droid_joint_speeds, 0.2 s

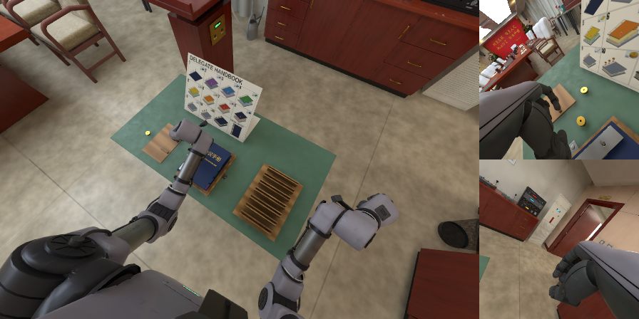R joints 0 -10 120 -44 -67 32, 477 -336 223, 32 -26 -91, 70 -59 41, 15, tips 15 31 125, 22 61 125, 5 62 125, -12 62 121, -31 63 110. L joints 9 10 97 -25 -94 69, 463 426 106, 0 -1 -100, -28 -96 1, 22, tips 15 -21 108, 23 -72 110, 5 -44 74, -11 -40 66, -27 -38 59. Torso joints 519. Base. Camera 212 25 807, 35 17 -92, 43 -90 0

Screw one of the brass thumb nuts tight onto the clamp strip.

[0.00, 0.01, 0.00, 0.00, 0.00, 0.00, 0.84, 0.000, 0.000, 0.000, 0.000, 0.000, 0.000, 0.000, 0.000, 0.000, 0.000, 0.000, 0.000, 0.000, 0.000, 0.000, 0.03, 0.19, -0.09, 0.27, 0.33, -0.38, 0.77, 0.000, 0.000, 0.000, 0.000, 0.000, 0.000, 0.000, 0.000, 0.000, 0.000, 0.000, 0.000, 0.000, 0.000, 0.000, 0.000, 0.000, 0.000, 0.00]
